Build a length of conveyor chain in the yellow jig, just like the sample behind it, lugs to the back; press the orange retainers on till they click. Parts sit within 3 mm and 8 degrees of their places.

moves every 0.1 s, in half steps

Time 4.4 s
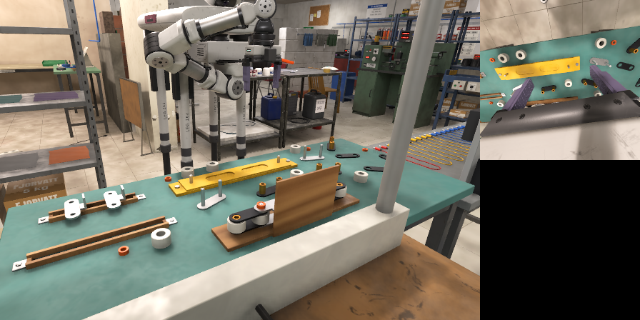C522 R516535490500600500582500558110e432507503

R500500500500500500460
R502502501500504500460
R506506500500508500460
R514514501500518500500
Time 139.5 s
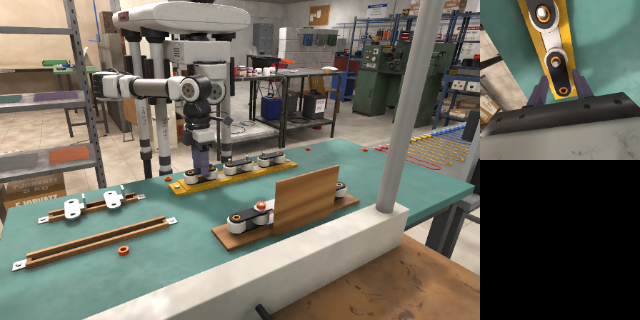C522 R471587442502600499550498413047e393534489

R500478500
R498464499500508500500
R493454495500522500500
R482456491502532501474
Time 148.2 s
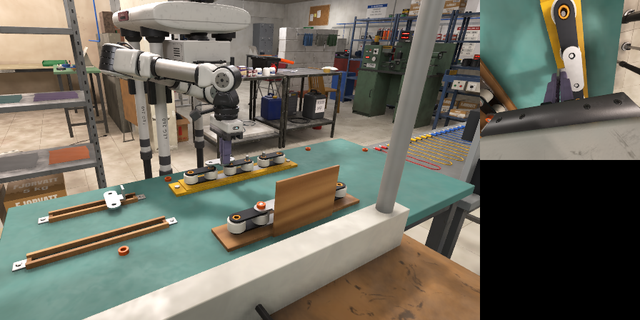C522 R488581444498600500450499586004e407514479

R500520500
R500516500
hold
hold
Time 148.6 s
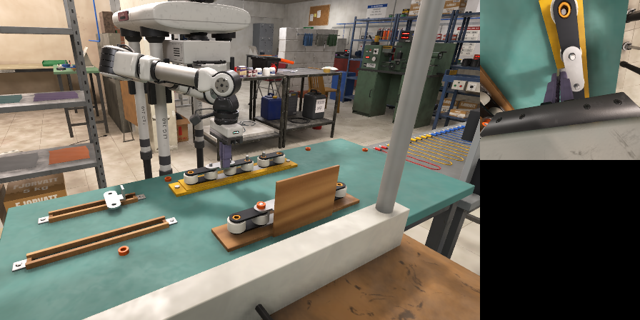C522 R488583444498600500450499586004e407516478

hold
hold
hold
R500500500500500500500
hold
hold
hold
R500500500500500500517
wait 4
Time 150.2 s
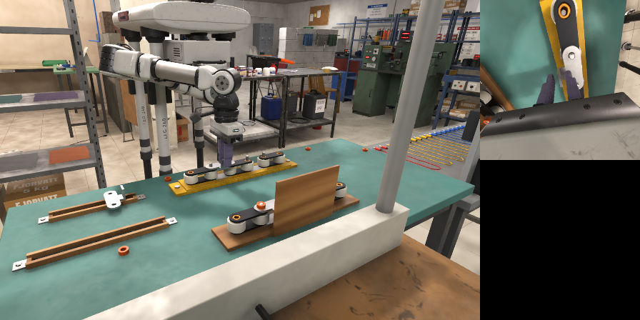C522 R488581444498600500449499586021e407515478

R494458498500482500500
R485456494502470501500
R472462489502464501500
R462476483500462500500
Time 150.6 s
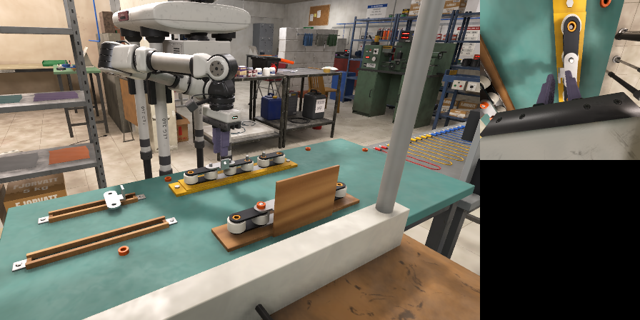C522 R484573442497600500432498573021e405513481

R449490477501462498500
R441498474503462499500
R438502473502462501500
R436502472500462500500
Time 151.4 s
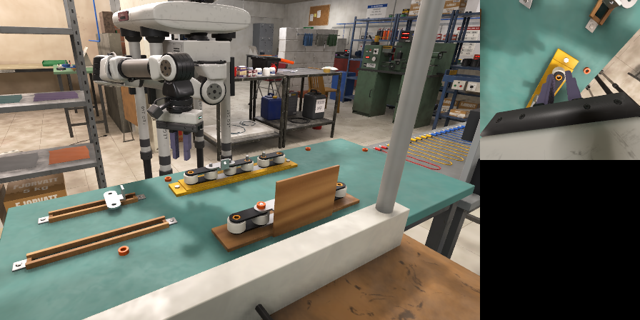C522 R458573430499600500403499524021e394523491

R436502472500462500500
R436502472500462500500
R436502472500462500500
R434504472500462500500
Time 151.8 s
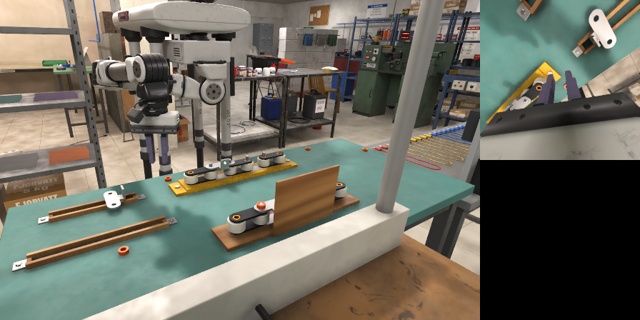C522 R444573425499600500400499497021e391527495

R432506471500462500500
R430510470500460500500
R436514472500460500500
R443518475499462502500
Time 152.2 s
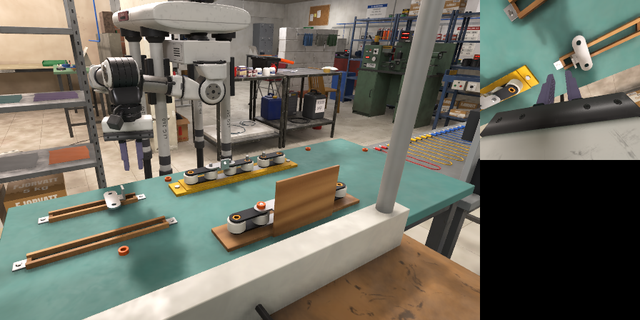C522 R430576419500600500405500468021e389530497

R454524480499464502500
R465524484500468500500
R478520489500478500500
R488512493500486500500
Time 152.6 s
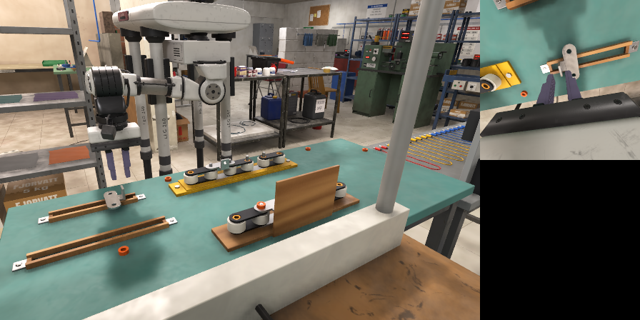C522 R424580416499600500413500450021e389533498

hold
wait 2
R500500500
hold
hold
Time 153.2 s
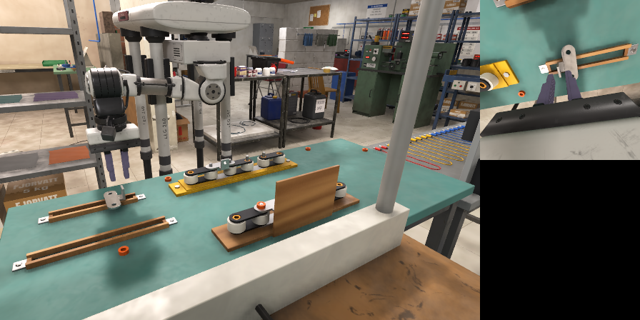C522 R423581415499600500414500449021e389534497

R501512503
R502528505500502500500e497520503
R500546506e495530507
R499554504e493532506
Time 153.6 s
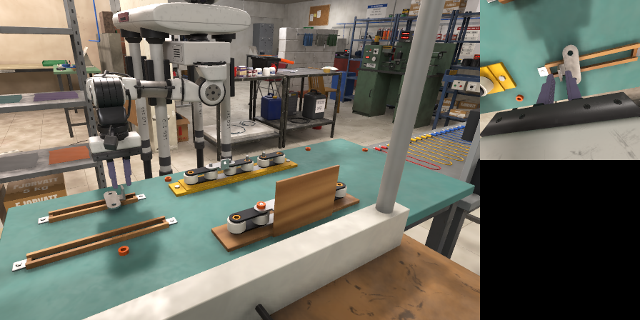C522 R423588416499600500414500449021e388537498

R499544502
R502526501
R499516502
hold
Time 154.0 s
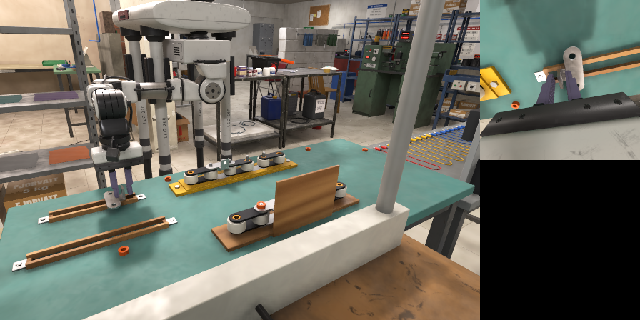C522 R423593417499600500414500449021e388541499

hold
R500498500500500500478
hold
hold
hold
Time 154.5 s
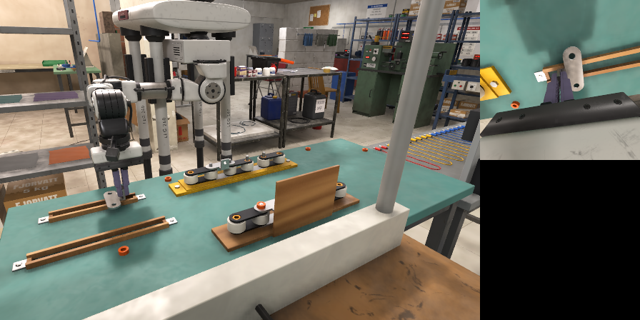C522 R423593417499600500414500449005e388541499

hold
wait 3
R500486500
R500468500500502500500
R504440501498510499500
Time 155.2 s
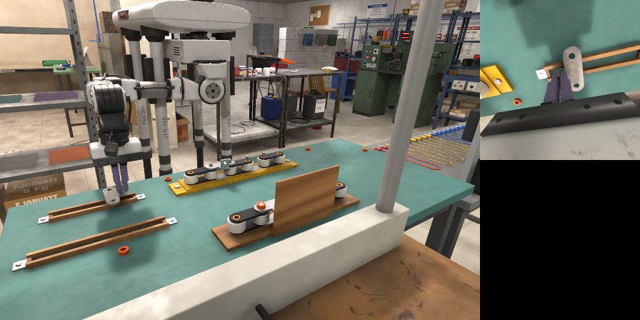C522 R423590416500600501413500450004e388539499

R507424503498518499500
R520426510500528500500
R535438516500534500500
R554458526500538500500
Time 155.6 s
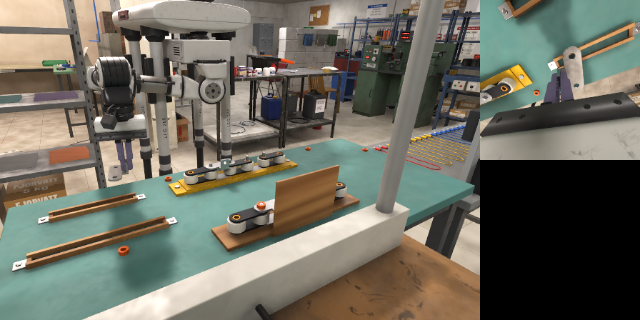C522 R429574419500600499404500470004e388531498

R570476534500538500500
R581490539500538500500
R587496541501540498500
R591500543501540498500
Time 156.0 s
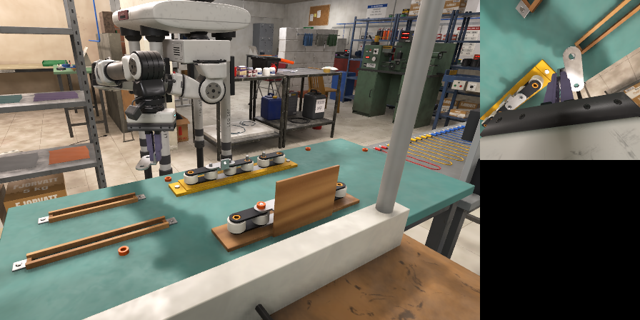C522 R446572427500600500400500499004e390527497

R591500543500538500500
R591500543500538500500
R591498543501538498500
R591498543501540498500
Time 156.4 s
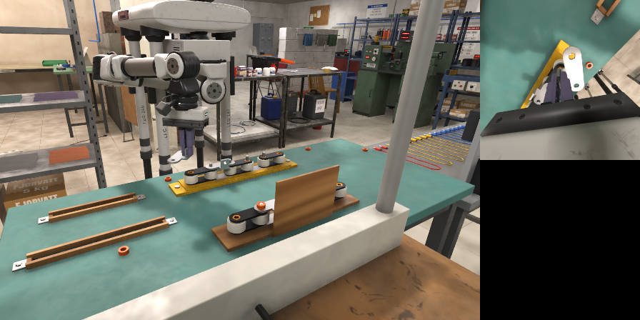C522 R466572436500600500404500527004e394522492

R591500543500540500500
R591500543500538500500e538478459
R589500542501538498500
R591498543501540498500
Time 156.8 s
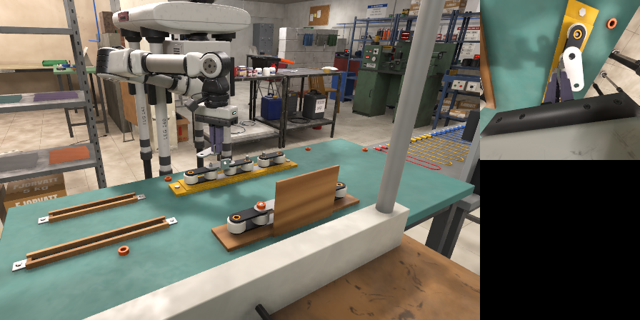C522 R485572445500600500415500553004e401517484

R591498543500540500500
R591500543500538500500e558486446
R589500542501538498500e560506440
R587506541501538498500e565498446
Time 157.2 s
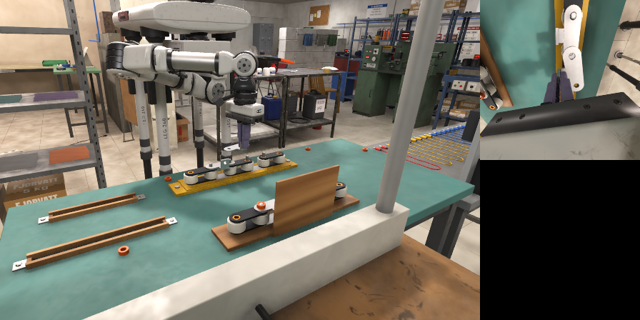C522 R504572454500600500434500575004e414513472

R581512539501536498500
R558518527500528500500
R533518515500522500500
R512514507
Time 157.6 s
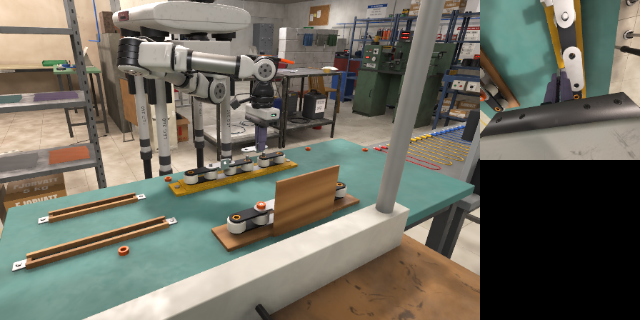C522 R515576459500600500449500586004e425510466

R504510501
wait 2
R500498500
hold
R500498500500502500500
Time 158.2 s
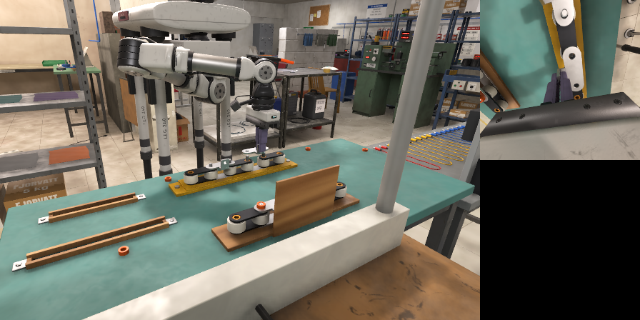C522 R515577459500600500449500586004e425510465

hold
hold
R502504501502500501500
R504510500501500503500
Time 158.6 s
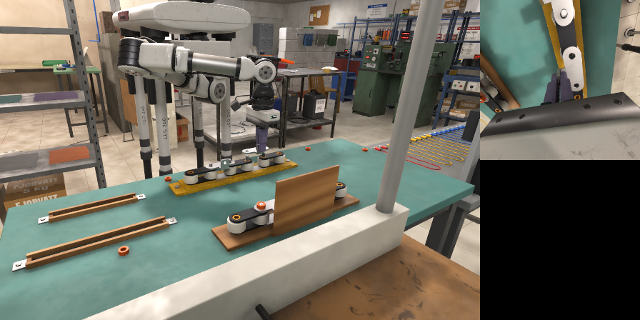C522 R515577459500600500450500587004e426510465

R504512500501500503500
R502514501
R499518502502502501500
R499520502
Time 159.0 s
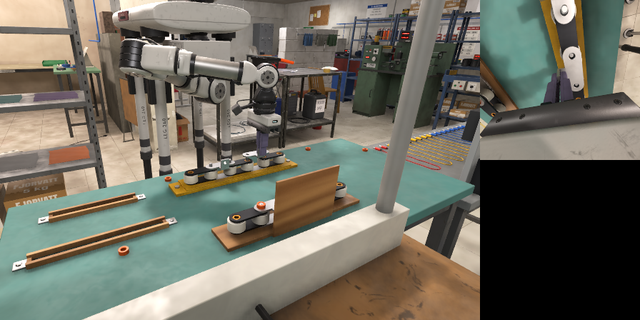C522 R516580459499600501450498587004e427511464

R501520498
R501516498
R500508500
hold
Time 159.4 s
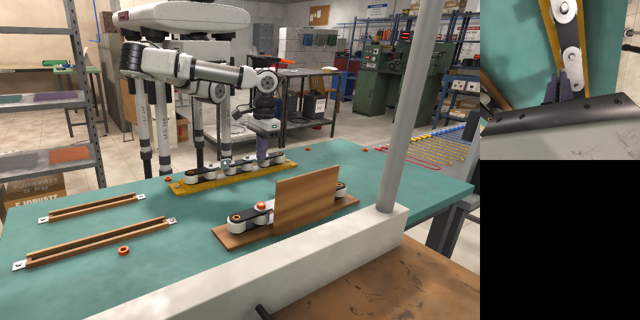C522 R516583459499600501451498587005e427513463

hold
hold
hold
R500500500500500500500
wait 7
R500500500500500500517
hold
hold
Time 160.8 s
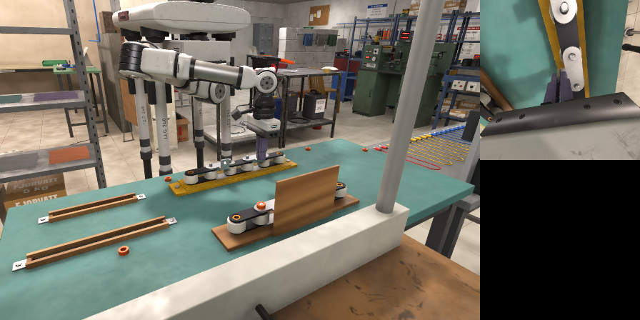C522 R516583459499600501450498587004e427513463

hold
hold
hold
R500498500
R500486500
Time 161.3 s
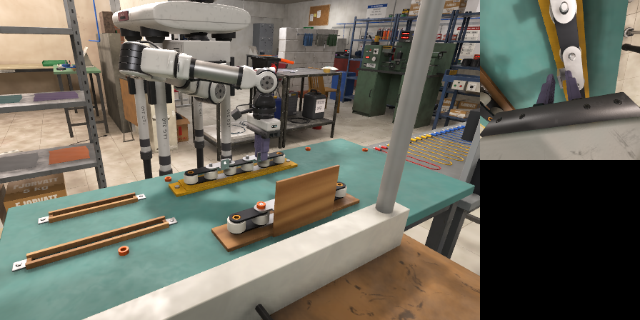C522 R516583459499600501450498587021e427513463

R504470501497498501512
R513452505497488501500
R528444516500478500500
R555460530500472500500e550510471
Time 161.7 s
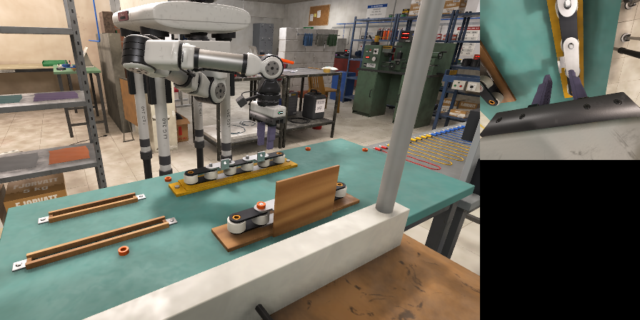C522 R519574461499600500444499583033e429509464

R577484544500472500500e578530451
R591500551500470500500e598522453
R597504554500470500500
R598504556500470500500
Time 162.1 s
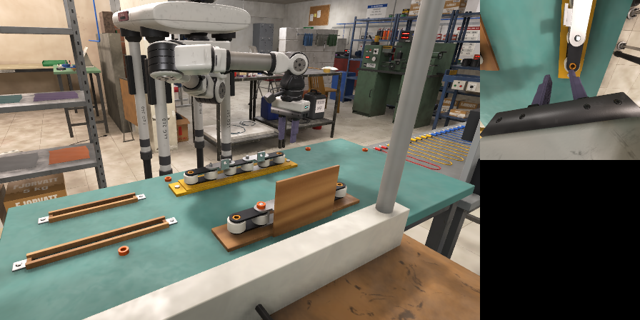C522 R539572472499600500425499567033e449512455

R598506556501472498500
R599506554501470498500
R599506554501470498500e612508495
R598504556501470498500e613512502
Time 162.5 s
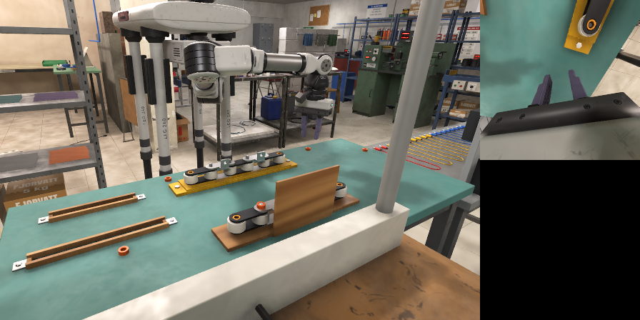C522 R560574484499600500413499549033e473512453

R596504556501472498500e612512510
R597504554501472498500e610508520
R599506554498470499500e608512526
R599506554499470497500
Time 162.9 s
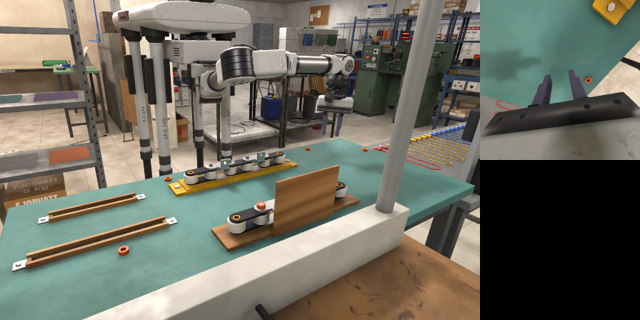C522 R581575496499600500404499529033e497514456

R599504554501470498500
R597504554501470498500
R599504554499470497500
R599506554499472497500
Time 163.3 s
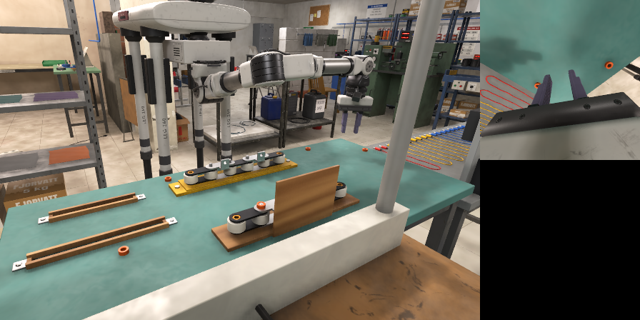C522 R602576507499600500400499507033e519517466

R597508554500474500500
R591516551500474500500
R583522546499474497500
R559524530499480497500
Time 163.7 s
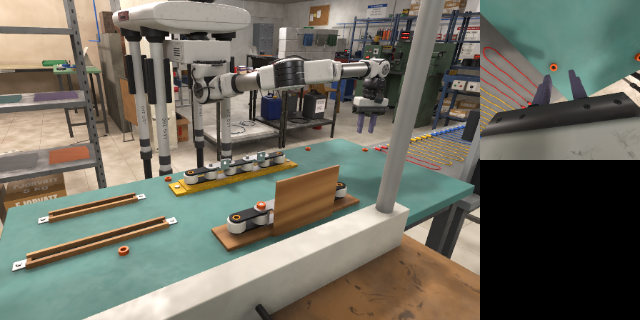C522 R620579518499600499401499488033e537522481

R533518515501486498500
R514510503
hold
hold
hold
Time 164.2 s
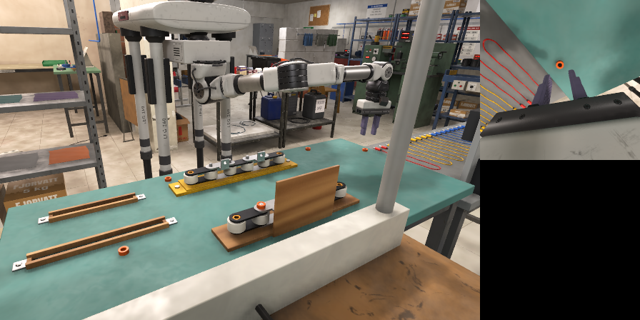C522 R623581519500600500401499484033e540524485

hold
R500508500
R500522500
R500542500
R501556498501500498500
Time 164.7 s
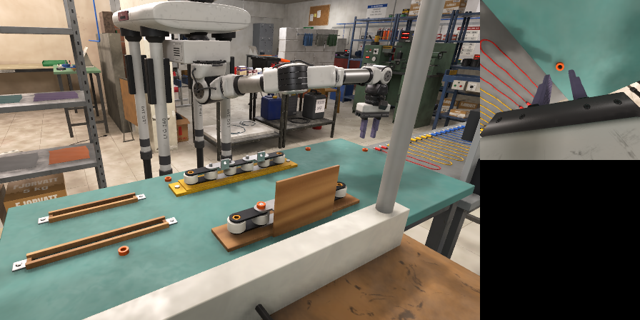C522 R623586519499600500401499484033e540526484

R501556498
R499548497
R500534500
R500522500
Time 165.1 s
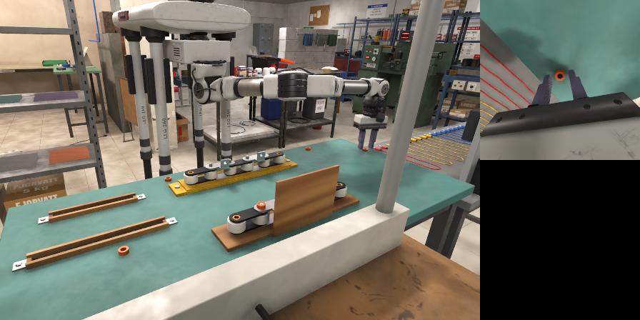C522 R623596519500600500401500484033e540531483

R502510501
hold
R500500500
R498500499500500500466
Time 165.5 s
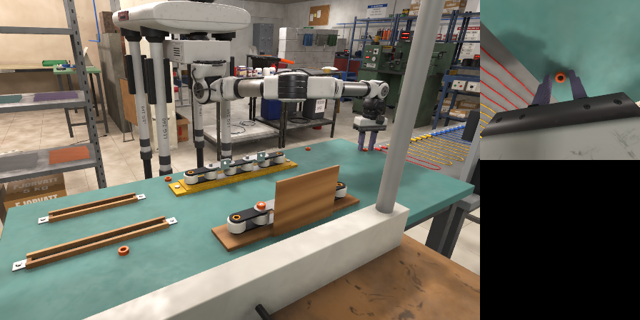C522 R623597519500600500401500484033e541532483

hold
hold
hold
hold
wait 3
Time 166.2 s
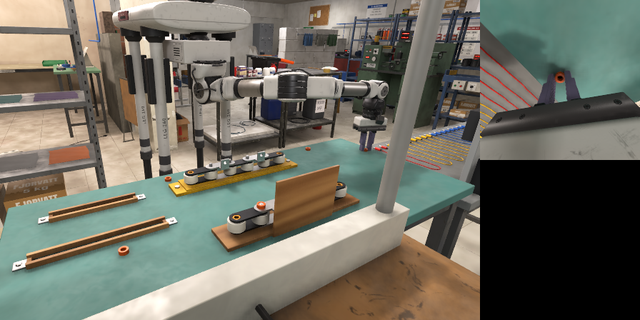C522 R623597519500600500401500484019e540532483

R500486500
R500466500
R500436500
R496414499
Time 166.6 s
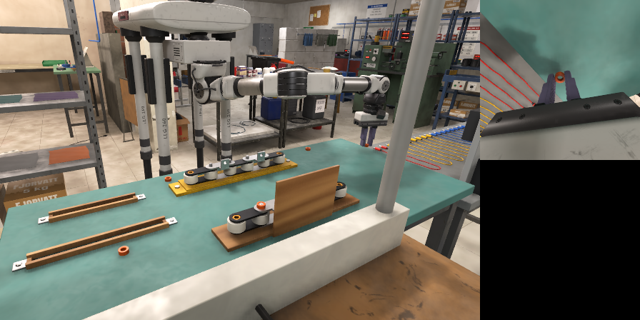C522 R623590519501600500401501484019e540528483

R480410490502498501500
R459422479
R433448467e445474448
R413472459499500502500
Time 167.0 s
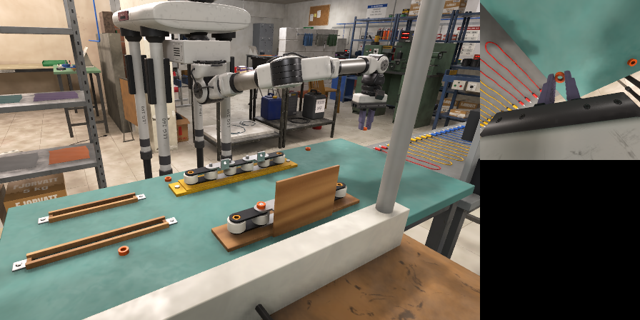C522 R615574515501600501401501483019e533520477

R403490453
R399498451499498502500
R399502451
R398502453
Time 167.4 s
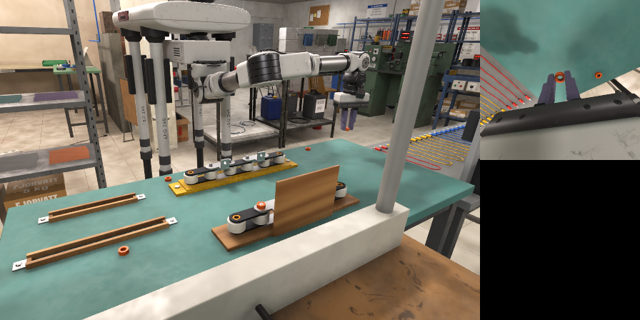C522 R594573505501600500402501482019e514517463

R398502453
R399502451e399502457
R399502451501498503500e396508463
R399502451e393506471
